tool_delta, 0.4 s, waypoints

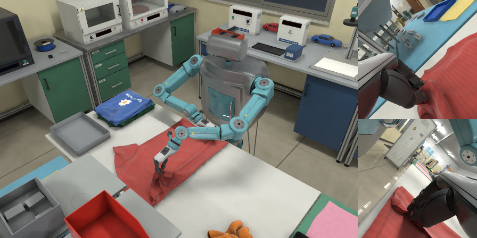R 161 1173 1351, 30 91 -29, 65 -42 -63, 0, tips 14 36 124, 21 45 124, 6 47 125. L -141 1095 1033, -14 98 -13, 73 19 66, 0, tips 16 -35 124, 21 -50 126, 5 -49 126. Base. Camera 1204, -3 60 80, 100 4 0

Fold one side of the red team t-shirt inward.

R500500500t504527488i497483491m499490494 L541506539505502506500t504468485i497521490m500513493 B500500500
